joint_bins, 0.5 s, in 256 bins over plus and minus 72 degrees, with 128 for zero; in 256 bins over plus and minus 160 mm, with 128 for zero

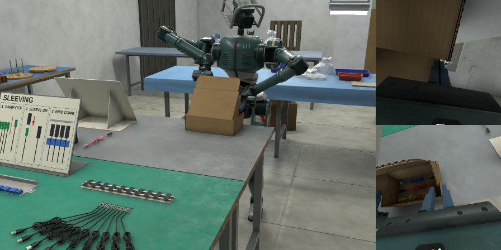R joints 120 34 -124 137 -131 74 113, 433 -128 984, 71 -2 -71, -2 -100 1, 18. L joints 88 33 -130 124 -14 -89 122, 495 122 913, 97 -6 -22, 6 100 2, 2. Torso joints 373. Base. Camera 2332 595 1436, -88 -37 -31, -38 93 -2

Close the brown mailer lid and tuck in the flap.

146 134 142 123 173 119 83 41 128 128 128 128 128 128 128 0 129 128 128 128
